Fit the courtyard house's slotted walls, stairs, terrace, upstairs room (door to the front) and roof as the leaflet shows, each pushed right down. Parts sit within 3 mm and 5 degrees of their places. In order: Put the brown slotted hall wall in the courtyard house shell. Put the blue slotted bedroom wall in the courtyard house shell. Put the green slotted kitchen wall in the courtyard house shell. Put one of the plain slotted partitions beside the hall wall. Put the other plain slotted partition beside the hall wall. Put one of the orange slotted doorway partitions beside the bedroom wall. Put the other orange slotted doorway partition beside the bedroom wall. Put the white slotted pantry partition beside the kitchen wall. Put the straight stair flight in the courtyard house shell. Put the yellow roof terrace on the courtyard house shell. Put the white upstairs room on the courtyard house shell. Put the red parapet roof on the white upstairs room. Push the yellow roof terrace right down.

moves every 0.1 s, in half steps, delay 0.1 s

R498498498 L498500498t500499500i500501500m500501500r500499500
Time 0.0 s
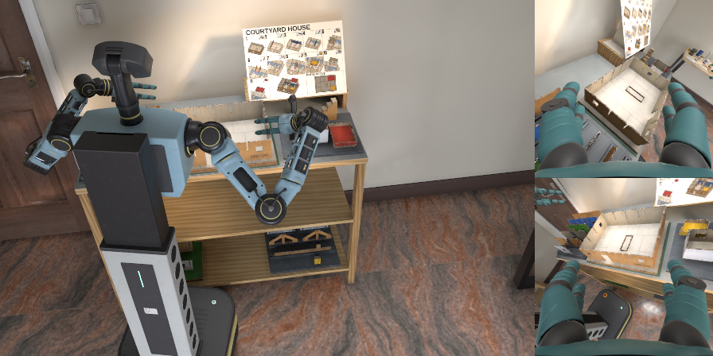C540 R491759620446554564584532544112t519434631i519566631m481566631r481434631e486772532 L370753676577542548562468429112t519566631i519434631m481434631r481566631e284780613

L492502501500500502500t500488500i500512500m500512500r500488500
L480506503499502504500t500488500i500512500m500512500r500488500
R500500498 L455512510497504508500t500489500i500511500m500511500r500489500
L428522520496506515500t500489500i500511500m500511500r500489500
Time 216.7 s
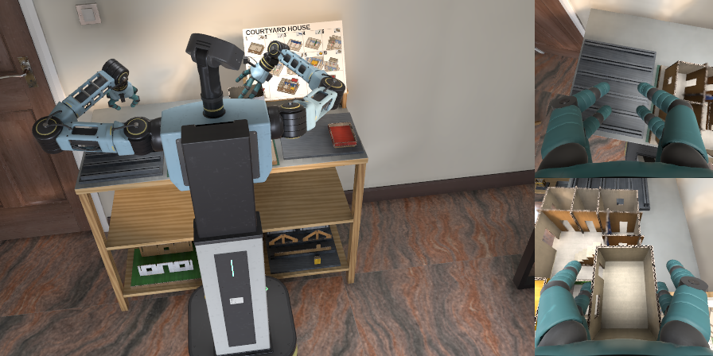C540 R459777712433574495488496599112t519436631i519564631m481555634r481446634e540748653 L350761672485585551596500529035t519526631i519474631m481474631r481526631e318733582

hold
R499502494498500501500
R503504501495500503500
R505506504491500505500
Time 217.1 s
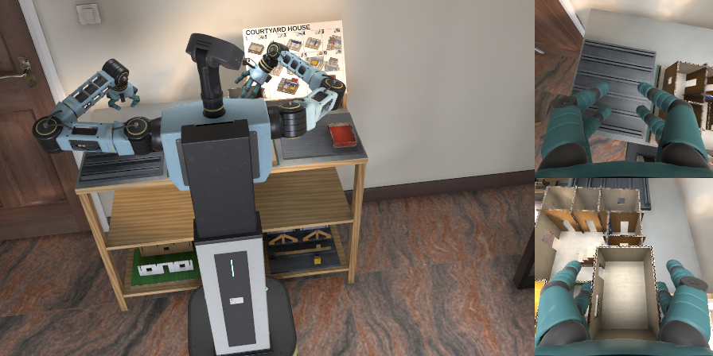C540 R458778711433574494488496599112t519436631i519564631m481555634r481446634e540748652 L350761672485585551596500529035t519526631i519474631m481474631r481526631e318733582

R504508507489500504500
R503510505
R504512502
R505514501
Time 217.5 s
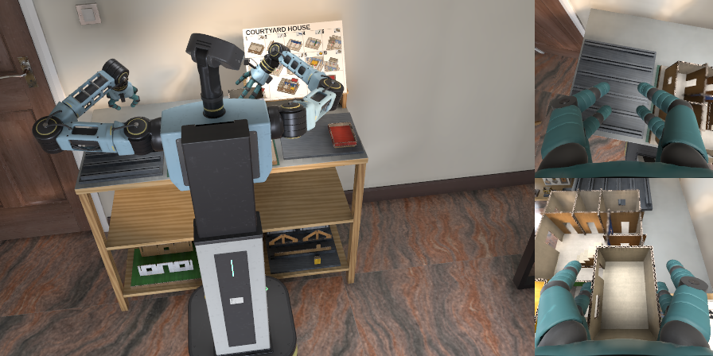C540 R459780712431572491488501599112t519436631i519564631m481555634r481446634e539749653 L350761672485585551596500529035t519526631i519474631m481474631r481526631e318733582

R503512501
R503510501
R502498499
R502498499
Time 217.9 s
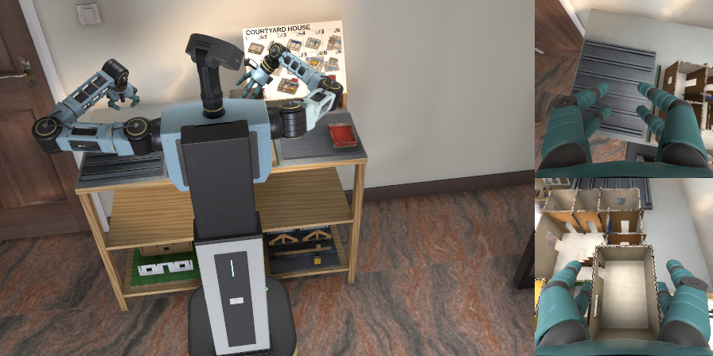C540 R459780712431572491488501599112t519436631i519564631m481555634r481445634e538750653 L350761672485585551596500529035t519526631i519474631m481474631r481526631e318733582

hold
hold
hold
hold
Rm500495501r500505501
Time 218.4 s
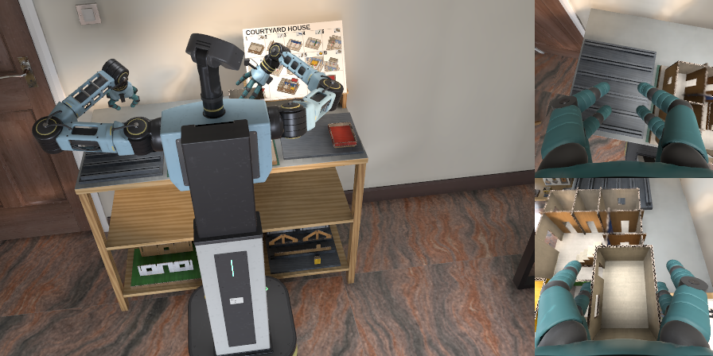C540 R459780712431572491488501599112t519436631i519564631m481555634r481445634e539750653 L350761672485585551596500529035t519526631i519474631m481474631r481526631e319733582

R501498497m500499500r500501500
R501492497t500498500i500502500m500502500r500498500
R501484497
R502468499t500498500
R503450498m500502500r500498500
R519434493501508502500m500505499r500495499
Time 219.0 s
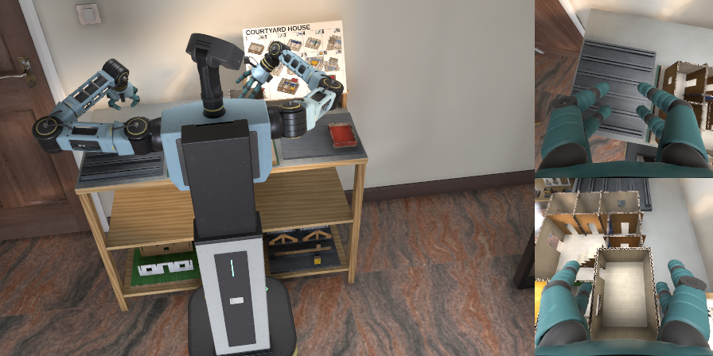C540 R459777712431572491488501599112t519434631i519566631m481557634r481443634e539749653 L350761672485585551596500529035t519526631i519474631m481474631r481526631e319733582

R539428488501518502500m500507498r500493498
R569450482500532500500m500506498r500494498
R590480476500540500500m500505498r500495498
R603506473498546501500
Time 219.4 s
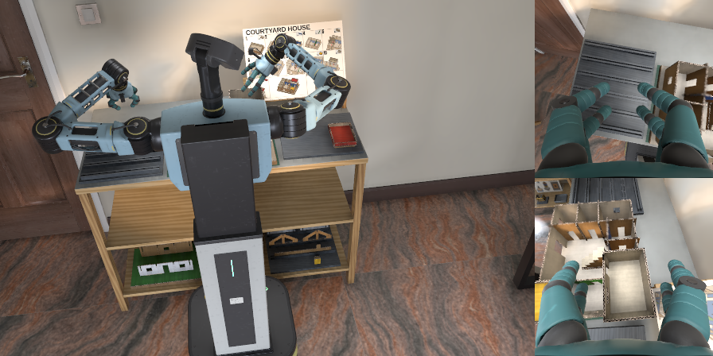C540 R466768711430572499499501600112t519434631i519566631m481563633r481437632e544746650 L350761672485585551596500529035t519526631i519474631m481474631r481526631e318733582

R609520471499550503500
R609526471498550501500
R611526470500550500500
R609526472500550500500
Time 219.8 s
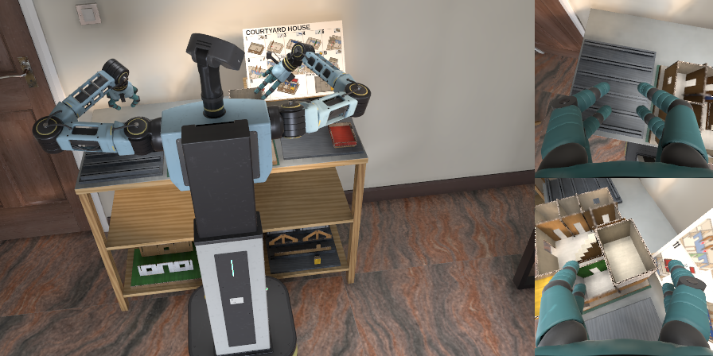C540 R485771707433571521530501595112t519434631i519566631m481565632r481435632e563744631 L351761672485585551596500529035t519526631i519474631m481474631r481526631e319733582

R609526472500550500500
R609526472500550500500
R609526472500552500500
R609526472500552500500
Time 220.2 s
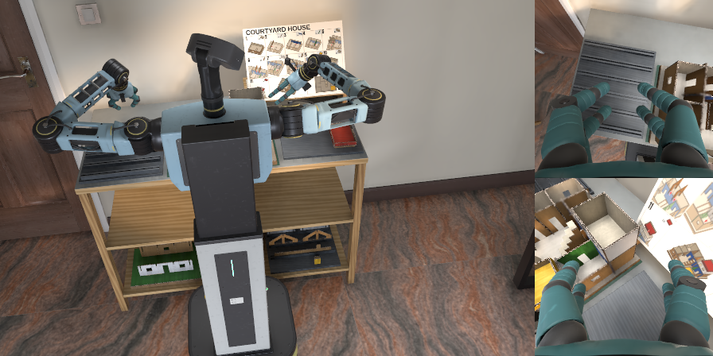C540 R501775703440571537553501585112t519434631i519566631m481566632r481435632e569740617 L351761672485585551596500529035t519526631i519474631m481474631r481526631e319733582

R609526472500552500500
R607526473500550500500
R607526473500550500500e504464421
R607526473500552500500e498462427
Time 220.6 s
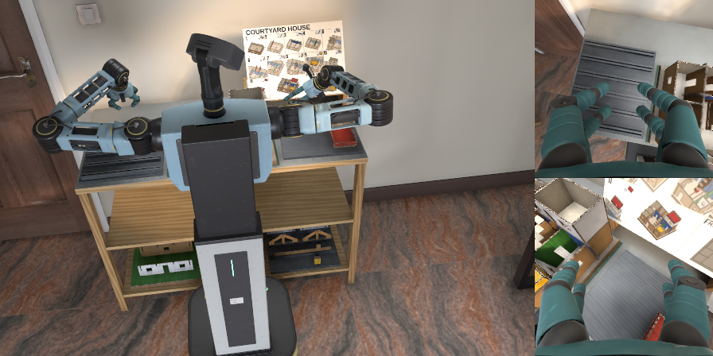C540 R521780699455571554577501564112t519434631i519566631m481566632r481435632e573730598 L351761672485585551596500529035t519526631i519474631m481474631r481526631e318733582

R607526473500552500500e495466433
R607526473500552500500
R607526473499552498500
R608526474499552498500
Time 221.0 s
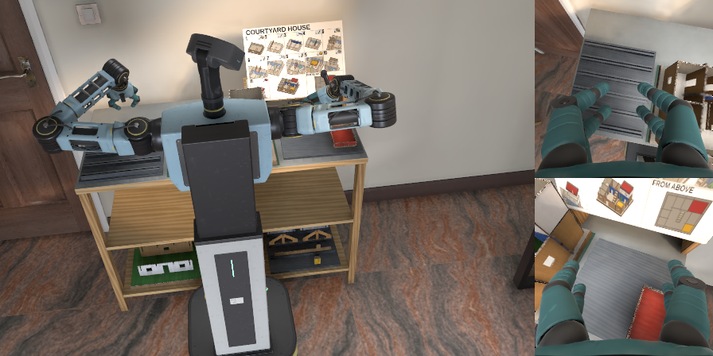C540 R537784696469570564591501542112t519434631i519566631m481566632r481435631e572726590 L351761672485585551596500529035t519526631i519474631m481474631r481526631e319733582

R604530475499550498500
R592544477502544499500
R575564481502536499500
R548582487500524500500
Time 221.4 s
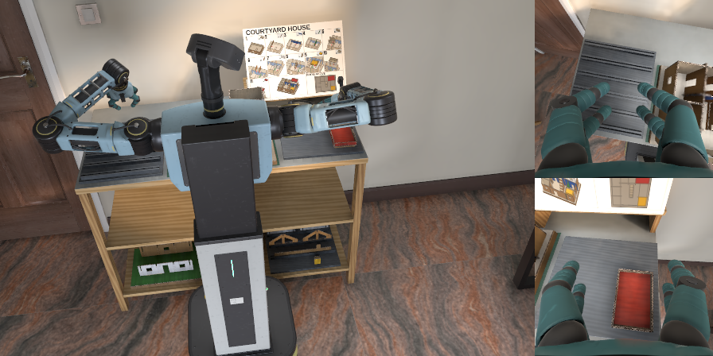C540 R553790692488571570599501516112t519434631i519566631m481566632r481435631e571721585 L351761672485585551596500529035t519526631i519474631m481474631r481526631e319733582

R525592492
R509582495
R502566496
R500540496
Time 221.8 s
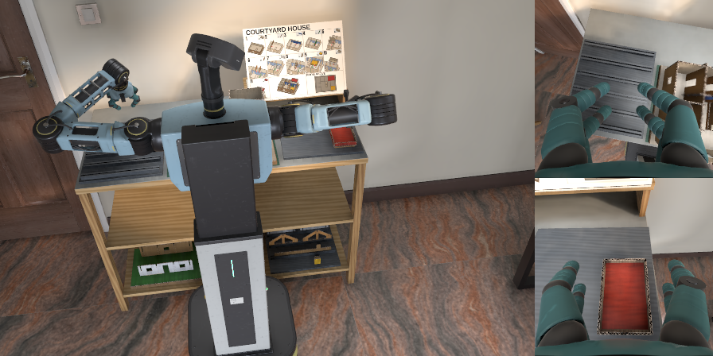C540 R558804691493571570600501509112t519434631i519566631m481566632r481435631e572724588 L351761672485585551596500529035t519526631i519474631m481474631r481526631e319733582

R498520497
hold
hold
hold
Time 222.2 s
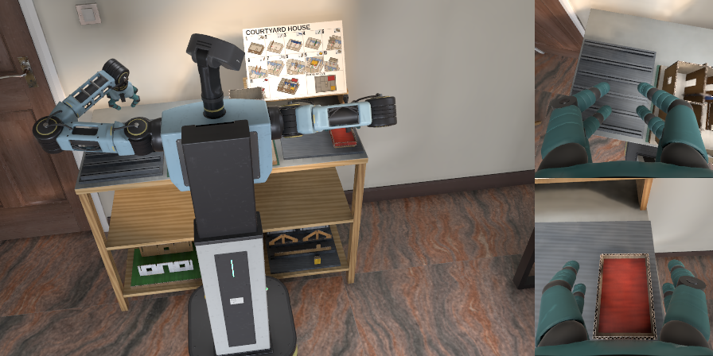C540 R558807691493571570600501509112t519434631i519566631m481566632r481435631e572727589 L351761672485585551596500529035t519526631i519474631m481474631r481526631e319733582

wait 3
R499498498
hold
hold
R499500498501500497500t500503501i500496501m500496501r500503501
R499506498t500509503i500488504m500488504r500512504
R499510498t500504501i500495501m500495501r500505501
R499512498t500508502i500488503m500488503r500512503
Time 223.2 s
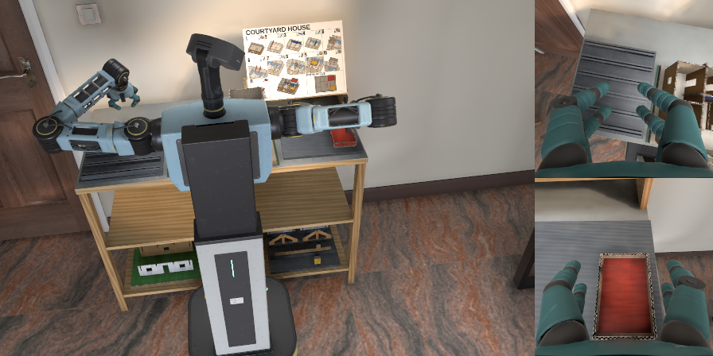C540 R558808691494571570600500509109t519437632i519562632m481562633r481438633e572727589 L351761672485585551596500529035t519526631i519474631m481474631r481526631e319733582

R499514498t500497499i500504499m500505498r500495498
R499514498t500496498i500506497m500507497r500493497
R501514497i500508497
R501514497
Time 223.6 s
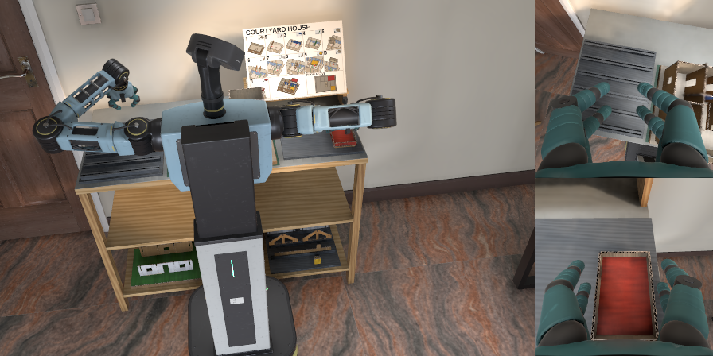C540 R558810691494571570600500509105t519438632i519560633m481560633r481440633e573729590 L351761672485585551596500529035t519526631i519474631m481474631r481526631e319733582

R501514497t500499500
R499514498
R499514498
hold
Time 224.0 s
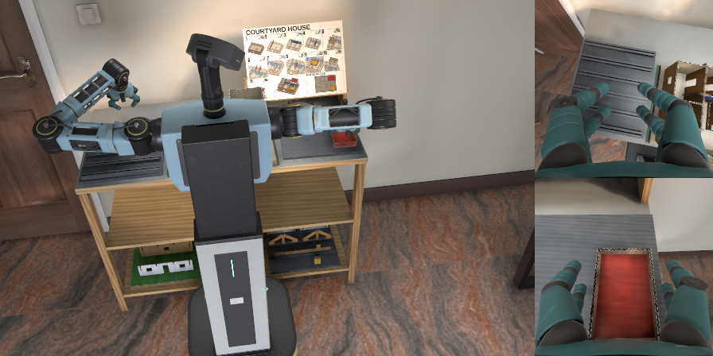C540 R558813691494571570600500509112t519436631i519564631m481564631r481436631e573730590 L351761672485585551596500529035t519526631i519474631m481474631r481526631e319733582

hold
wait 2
Rm500499500r500501500
Rm500496501r500504501
Rm500491503r500509503
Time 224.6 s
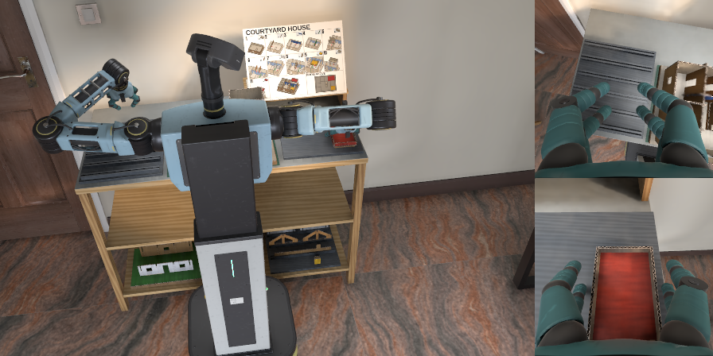C540 R558814691494571570600500509112t519436631i519564631m481564631r481436631e573731591 L351761672485585551596500529035t519526631i519474631m481474631r481526631e319733582

Rm500491503r500509503
Rm500491502r500509502
Rm500491502r500509502
Rm500491502r500509502
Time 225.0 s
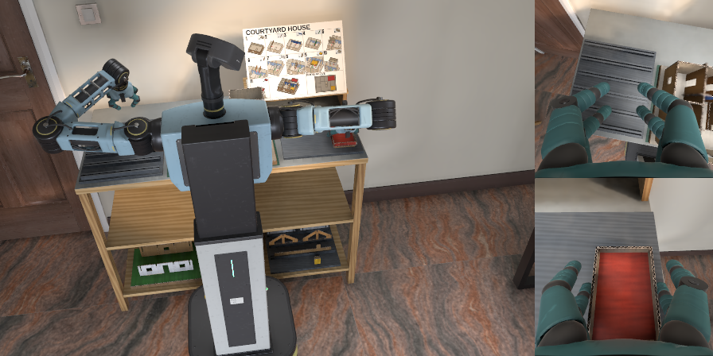C540 R558814691494571570600500509112t519436631i519564631m481554634r481446634e573731591 L351761672485585551596500529035t519526631i519474631m481474631r481526631e319733582

Rm500491502r500509502
hold
Rm500491501r500509501
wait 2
R499490498
R499478498
R501466497
R500454500502502499500
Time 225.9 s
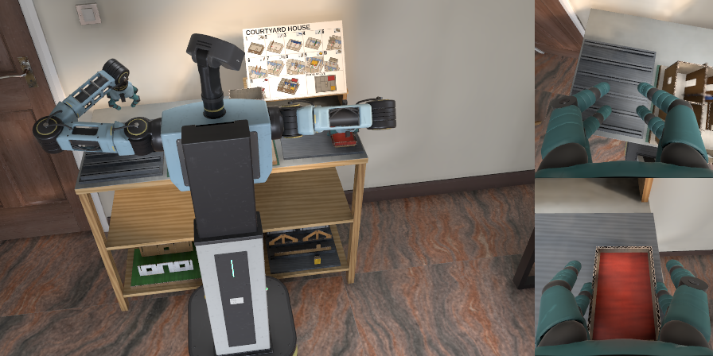C540 R558812691494571570600500509112t519436631i519564631m481553634r481447634e573729590 L351761672485585551596500529035t519526631i519474631m481474631r481526631e319733582

R500430500
R499406498
R499384498e485444464
R496370498e482446459
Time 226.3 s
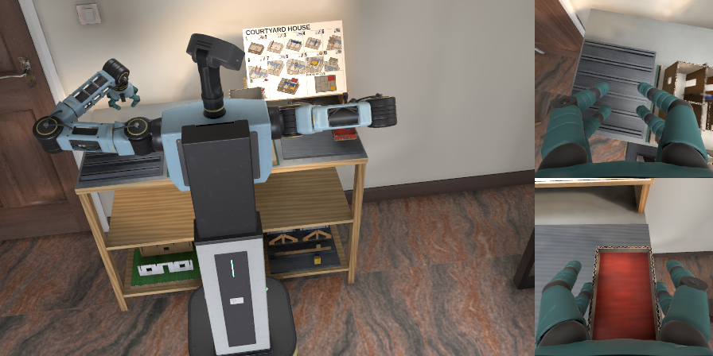C540 R558803691495570571600499507112t519436631i519564631m481553634r481447634e572725587 L351761672484585551596500529035t519526631i519474631m481474631r481526631e319733582

R496360498e481456458
R495358499e482468459
R486360499500492500500
R472372503500484500500
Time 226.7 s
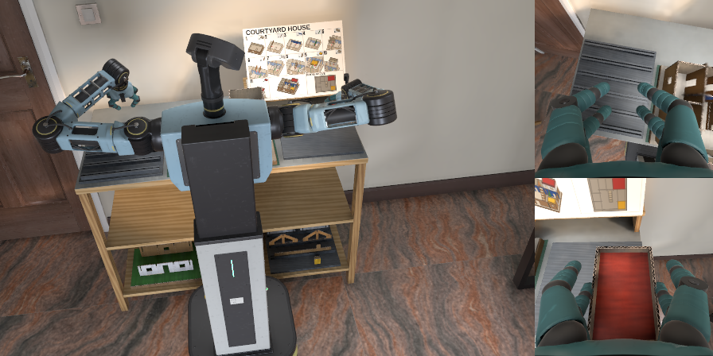C540 R558782691496570571600499507112t519436631i519564631m481553634r481447634e569717580 L351761672484585551596500529035t519526631i519474631m481474631r481526631e319733582

R445408510500472500500
R423446516501462502500
R407478521501454502500
R401494522501452502500
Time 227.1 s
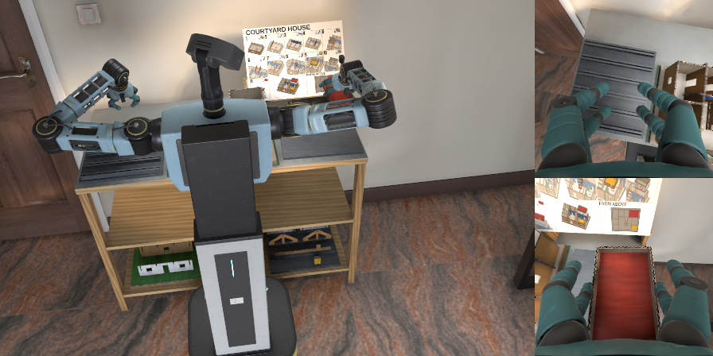C540 R549765693485571569597499522112t519436631i519564631m481553634r481447634e569719581 L351761672485585551596500529035t519526631i519474631m481474631r481526631e318733582

R399502522500450500500
R396504521500450500500
R396504521500450500500
R396504521501450502500
